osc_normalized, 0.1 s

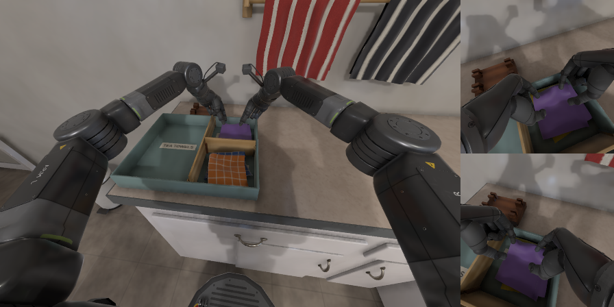R 648 43 82, -24 49 -84, 96 1 -27, 16, tips 15 25 124, 15 69 125, 7 44 74, -10 40 66, -22 39 60. L 647 118 83, -23 -44 -87, -97 -1 26, 16, tips 15 -25 124, 16 -68 126, 7 -44 74, -10 -40 66, -21 -39 59. Base. Head 8 42. Camera 95 13 429, 71 10 -70, 14 -99 0

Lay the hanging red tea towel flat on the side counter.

[-0.002, 0.001, 0.022, 0.002, -0.013, 0.000, 0.61, -0.007, -0.002, 0.000, 0.000, 0.000, 0.000, 0.000, 0.000, 0.000, 0.000, 0.000, 0.000, 0.000, 0.000, 0.000, -0.002, -0.001, 0.024, 0.001, -0.012, 0.000, 0.61, 0.000, 0.000, 0.000, 0.000, 0.000, 0.000, 0.000, 0.000, 0.000, 0.000, 0.000, 0.000, 0.000, 0.000, 0.000, 0.000, 0.000, 0.000, 0.000, 0.000]
